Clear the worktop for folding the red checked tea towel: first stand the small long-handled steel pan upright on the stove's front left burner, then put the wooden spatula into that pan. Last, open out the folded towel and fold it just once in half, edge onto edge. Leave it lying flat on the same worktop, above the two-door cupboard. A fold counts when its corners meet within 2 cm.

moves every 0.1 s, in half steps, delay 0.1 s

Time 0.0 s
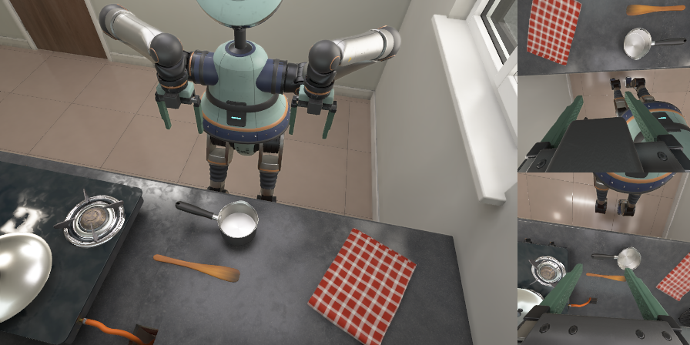C553 R454657404500600500599500485080e408610457 L537657401500600500401500517080e588616448

hold
R501512497503510496500
R504530495506524490496
R509550491510538485500
R510566485513548482497
R511578483516556478500e474524485
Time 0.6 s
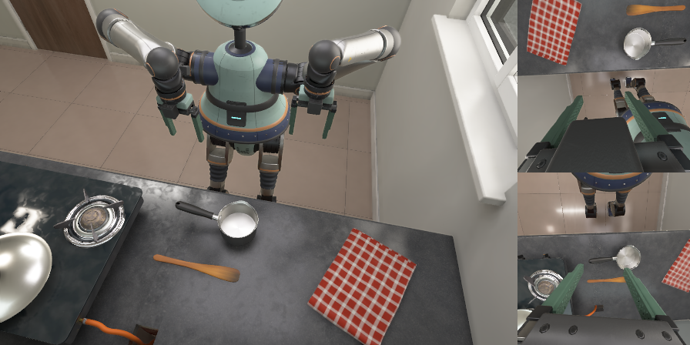C553 R456667402511599506591493459073e404614454 L537657401500600500401500517080e588616448

R513578482515560476497e473524487
R512580480515562476500e471528488
R512584476515562476497e463542481
R511588474516562478500e461550478
R510592472516562478497e459556479
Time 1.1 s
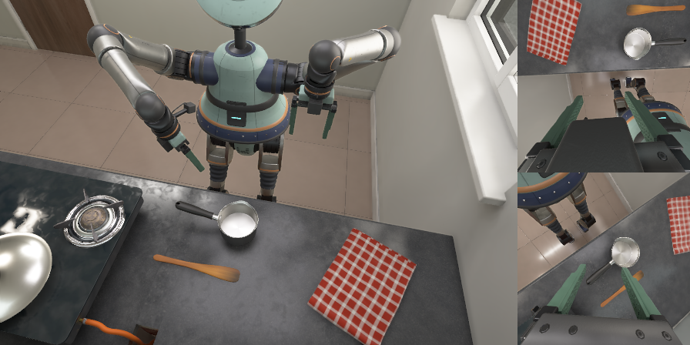C553 R459690396536593507550487415067e395624449 L537657401500600500401500517080e588616448

R509594470514560479500e465556480
R511596469515558481500e474554480
R511598469513554482500e479558477
R508598468511550483496e479564477
R506588474510542485500e485556481
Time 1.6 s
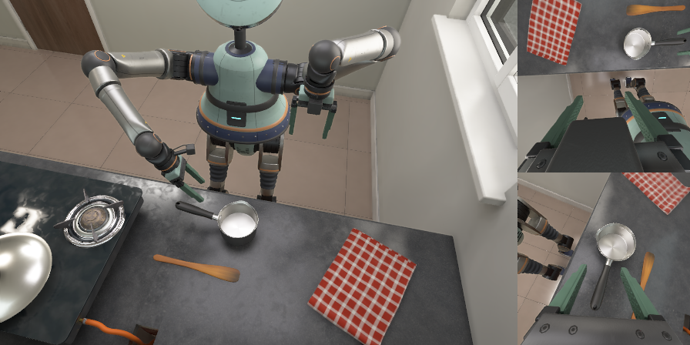C553 R462716387553585495498495400060e388640443 L537657401500600500401500517080e588616448

R507572478508534489500
R505546484505522493500
hold
R499502498
hold
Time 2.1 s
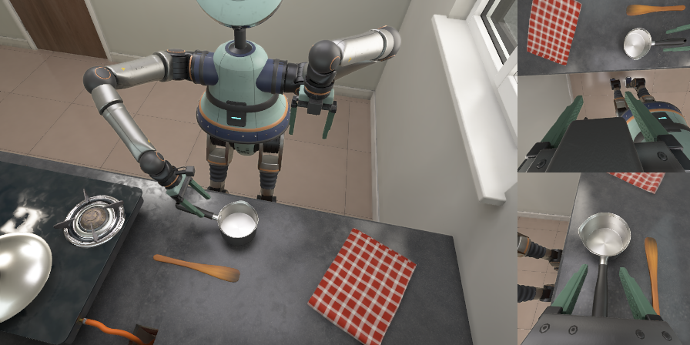C553 R463727384556582489481500402060e388646440 L537657401500600500401500517080e588616448

hold
R503510501500502500500
R506528499500502500504
R511546499
R514554497500502500500
R518554495
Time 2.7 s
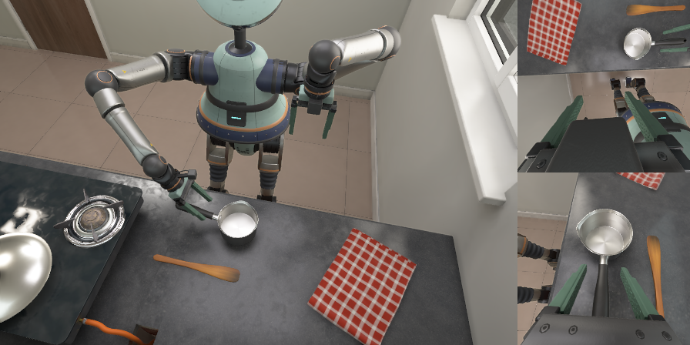C553 R464734384556582489480500402064e390651437 L537657401500600500401500517080e588616448

R522548495498502501500
R524540494
R526534493
R524528494
R519522497
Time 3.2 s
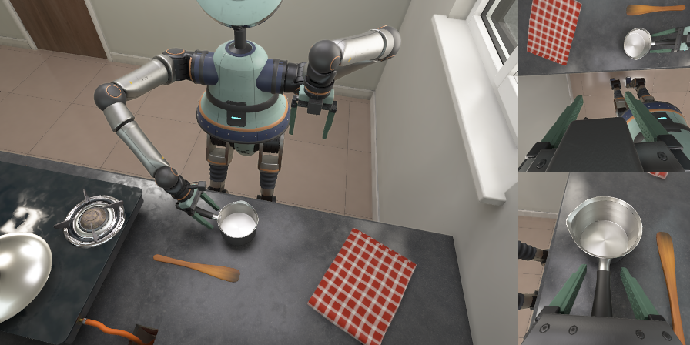C553 R471746382556582488479500402064e396657432 L537657401500600500401500517080e588616448

R512512496
R506506499
hold
hold
R494490501
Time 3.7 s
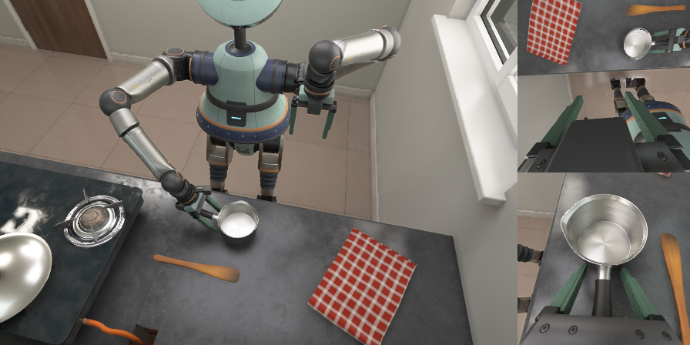C553 R473748382556582488479500402064e397659431 L537657401500600500401500517080e588616448

R488476502500500500504
R482464505
R478456505500500500507
R473452505e477468521
R476452506502500499508e480466522
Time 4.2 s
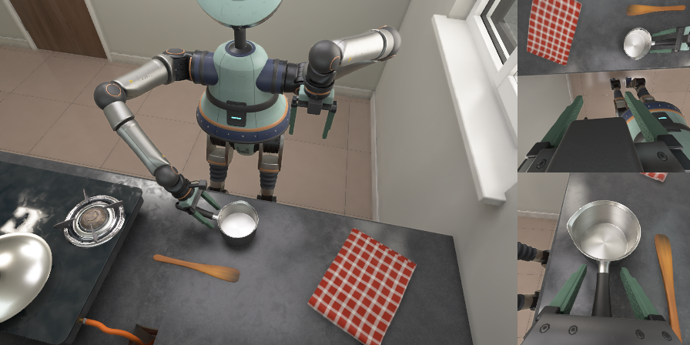C553 R468740383556582487479499402064e392652435 L537657401500600500401500517080e588616448

R480462506
R486472503500500500500
R494486501
hold
R500500500
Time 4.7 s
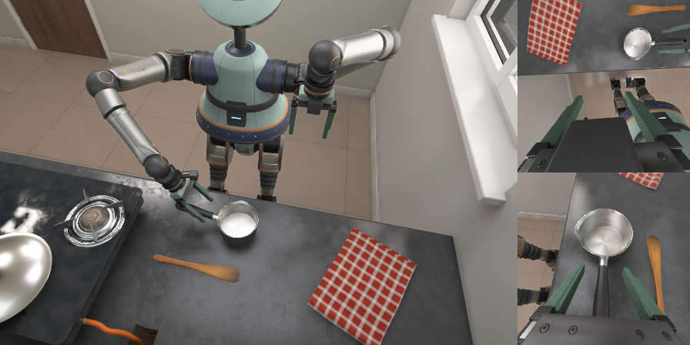C553 R464732384556582488479500402072e390648438 L537657401500600500401500517080e588616448

hold
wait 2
R502516499500500500495
R504530500500498500492
R509538500
R512540498
